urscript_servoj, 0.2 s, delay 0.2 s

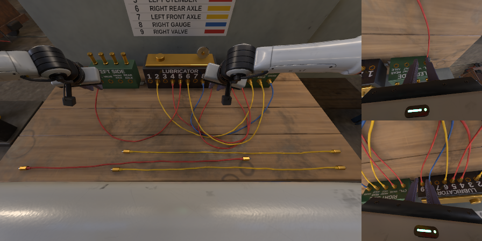R joints 97 36 -108 109 -125 69 -81, 568 -148 126, 57 -3 -82, 23 96 12, 24. L joints 109 61 -124 110 -126 62 -104, 564 372 126, 55 23 -80, -26 96 10, 24. Torso joints 384. Base. Head 0 57. Camera 140 0 519, 54 0 -84, 0 -100 0
servoj([1.6991, 0.6281, -1.8896, 1.8979, -2.1810, 1.2081, -1.4163]) # right
rq_move(206) # right
servoj([1.8965, 1.0562, -2.1594, 1.9185, -2.2038, 1.0867, -1.8188]) # left
rq_move(206) # left
set_torso([0.384])
set_base([0.000, 0.000, 0.0000])
set_head([0.0016, 1.0004])

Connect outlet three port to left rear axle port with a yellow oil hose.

servoj([1.7162, 0.8368, -1.9187, 2.0792, -2.2108, 1.3625, -1.2515]) # right
servoj([1.8651, 0.9793, -2.1207, 2.0628, -2.2204, 1.3405, -1.4444]) # left
set_base([0.000, 0.000, -0.0001])
set_head([0.0015, 0.9990])
